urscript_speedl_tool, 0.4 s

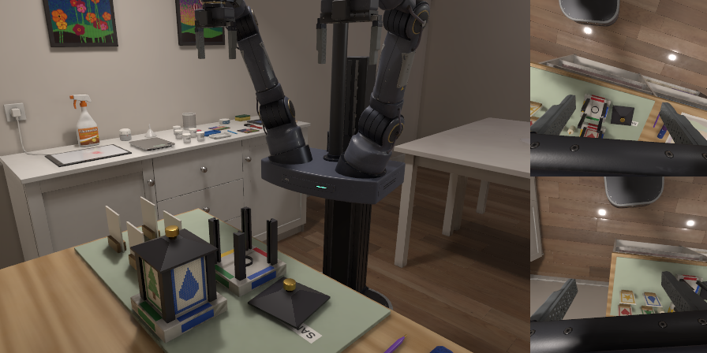R -138 25 1185, 0 100 0, 80 0 -60, 110. L 175 31 899, 0 100 0, 80 0 -61, 110. Base. Camera 479, 0 31 95, 100 1 0

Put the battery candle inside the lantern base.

speedl(in_tool([-0.001, 0.002, 0.000, 0.00, 0.00, 0.00]), a=5) # right
rq_move(0) # right
speedl(in_tool([-0.001, 0.002, 0.001, 0.00, 0.00, 0.00]), a=5) # left
rq_move(0) # left
set_base([0.201, 0.191, 0.000])
